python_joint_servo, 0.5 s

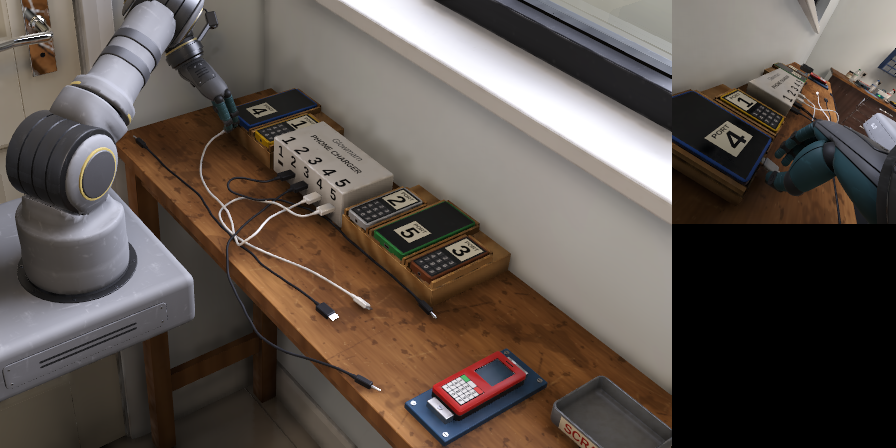R joints -26 61 40 71 117 -94 -5, 447 277 849, 30 -1 -95, -7 -100 -1, 19, tips 13 24 104, 18 55 105, 3 55 105. Torso joints 530. Base. Camera -267 -941 1689, 50 63 -60, 81 -59 5
arm.servo_j([-0.456, 1.072, 0.692, 1.241, 2.039, -1.641, -0.086])
arm.gripper.move(0.019)
arm.move_thumb(0.013, 0.024, 0.104)
arm.move_index(0.018, 0.055, 0.105)
arm.move_middle(0.003, 0.055, 0.105)
torso.move(0.530)
base.move(0.000, 0.000, 0.000)

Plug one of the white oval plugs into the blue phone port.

arm.servo_j([-0.431, 1.050, 0.689, 1.333, 2.004, -1.546, -0.025])
arm.move_index(0.018, 0.056, 0.106)
